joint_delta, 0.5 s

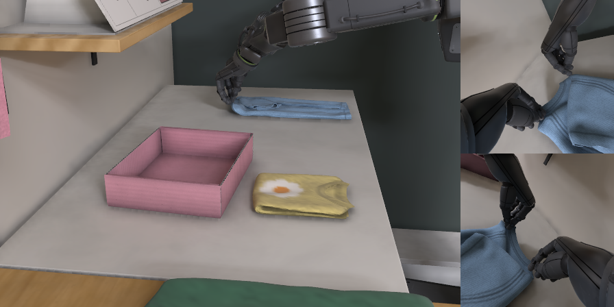R joints 85 35 -107 75 91 -31 8, 633 -128 43, -3 7 -100, 82 57 2, 0, tips 12 48 100, 20 40 104, 3 37 101, -11 42 103, -23 44 92. L joints 80 17 -100 77 51 -49 64, 617 -16 43, 0 -9 -100, -97 26 -2, 0, tips 13 -42 103, 19 -44 106, 3 -43 107, -11 -39 102, -23 -39 92. Torso joints 693. Base. Camera 195 1299 429, 29 -88 -37, -95 -31 -1

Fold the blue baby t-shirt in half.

R469508552473587473320527t497470504i502520502m498521503r499514500l500515500 Lt501486493i498514494m501508495r500500500l500500500 B500500500
